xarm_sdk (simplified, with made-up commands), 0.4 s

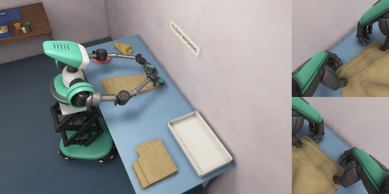R 737 -84 821, -1 12 -99, 98 21 2, 45, tips 15 17 124, 21 77 125, 4 76 125, -12 77 121, -28 79 109. L 738 54 819, -1 -13 -99, -98 20 -2, 44, tips 15 -17 124, 21 -76 125, 3 -77 125, -13 -77 121, -27 -79 109. Base. Camera 20 -1277 2320, 29 57 -77, 90 -43 2
right.set_servo_cartesian([736.7, -84.1, 820.5, 178.9, -7.0, 102.1])
right.set_gripper_position(398)
right.move_thumb(14.6, 16.7, 124.0)
right.move_index(20.6, 76.8, 125.1)
right.move_middle(4.1, 76.5, 125.3)
right.move_ring(-12.0, 77.1, 121.2)
right.move_little(-27.6, 79.3, 109.4)
left.set_servo_cartesian([737.6, 54.4, 819.1, -179.1, -7.2, -101.7])
left.set_gripper_position(394)
left.move_thumb(14.6, -16.9, 124.3)
left.move_index(21.3, -76.2, 125.4)
left.move_middle(3.5, -76.7, 125.5)
left.move_ring(-12.6, -76.7, 121.5)
left.move_little(-27.0, -78.9, 109.4)
base.move(0.0, 0.0, 0.0)

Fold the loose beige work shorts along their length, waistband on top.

right.set_servo_cartesian([737.0, -84.1, 816.1, 178.8, -7.2, 102.1])
right.set_gripper_position(397)
right.move_thumb(14.7, 16.6, 125.0)
right.move_index(20.6, 76.5, 125.6)
right.move_middle(4.1, 76.4, 125.4)
right.move_ring(-12.1, 76.9, 121.2)
right.move_little(-27.5, 78.9, 109.4)
left.set_servo_cartesian([737.7, 53.7, 815.5, -179.0, -7.2, -101.7])
left.set_gripper_position(401)
left.move_thumb(15.0, -16.8, 124.4)
left.move_index(21.3, -76.3, 125.4)
left.move_middle(3.6, -75.9, 125.4)
left.move_ring(-12.6, -76.9, 121.5)
left.move_little(-27.0, -78.3, 109.4)
base.move(0.1, 0.1, 0.0)
